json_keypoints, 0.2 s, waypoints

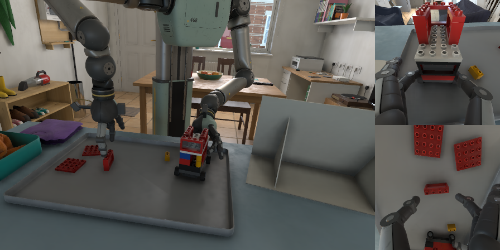R 346 -494 81, -2 1 -100, -87 50 2, 73, tips 0 -46 145, 23 102 129, 0 45 147, -23 103 129. L 452 -222 48, 62 -65 -44, -75 -66 -7, 58, tips 0 40 145, 23 -77 145, 0 -36 147, -23 -78 145. Base. Camera 984 -638 410, -76 52 -38, 54 84 6
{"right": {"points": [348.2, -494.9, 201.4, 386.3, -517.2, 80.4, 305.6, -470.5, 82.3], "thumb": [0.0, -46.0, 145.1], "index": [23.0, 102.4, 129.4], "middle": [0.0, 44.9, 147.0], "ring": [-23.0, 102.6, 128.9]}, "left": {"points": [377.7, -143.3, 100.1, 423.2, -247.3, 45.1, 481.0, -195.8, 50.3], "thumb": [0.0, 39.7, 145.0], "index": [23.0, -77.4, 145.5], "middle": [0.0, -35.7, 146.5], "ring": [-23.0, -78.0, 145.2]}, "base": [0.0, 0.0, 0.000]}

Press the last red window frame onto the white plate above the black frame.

{"right": {"points": [348.1, -495.6, 201.5, 386.8, -518.1, 80.6, 305.0, -471.1, 82.4], "thumb": [0.0, -46.5, 145.0], "index": [23.0, 102.7, 129.2], "middle": [0.0, 44.6, 147.0], "ring": [-23.0, 102.4, 128.8]}, "left": {"points": [377.7, -143.4, 100.0, 428.8, -242.4, 45.4, 475.6, -200.6, 49.8], "thumb": [0.0, 20.9, 141.4], "index": [23.0, -78.1, 144.9], "middle": [0.0, -7.2, 138.8], "ring": [-23.0, -78.2, 144.9]}, "base": [-0.2, 0.0, 0.000]}
